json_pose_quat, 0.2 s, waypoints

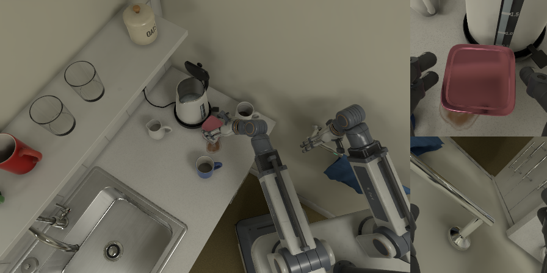R 429 -73 1082, 0 0 -100, 0 100 0, 126, tips 0 -75 146, 12 74 147, -12 74 147. L 631 324 1031, 50 52 -69, 66 -75 -8, 89, tips 0 54 146, 12 -52 146, -12 -52 147. Camera 143 467 2137, 37 -8 -93, -23 -97 0
{"right": {"position": [0.429, -0.073, 1.082], "rotation": [0.000, 0.000, -1.000, 0.000], "gripper": 0.126, "thumb": [0.000, -0.075, 0.146], "index": [0.012, 0.074, 0.147], "middle": [-0.012, 0.074, 0.147]}, "left": {"position": [0.631, 0.324, 1.031], "rotation": [0.174, -0.866, -0.309, -0.352], "gripper": 0.089, "thumb": [0.000, 0.054, 0.146], "index": [0.012, -0.052, 0.146], "middle": [-0.012, -0.052, 0.147]}}

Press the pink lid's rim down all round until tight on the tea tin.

{"left": {"position": [0.631, 0.323, 1.050], "rotation": [0.177, -0.866, -0.308, -0.352], "middle": [-0.012, -0.053, 0.147]}}
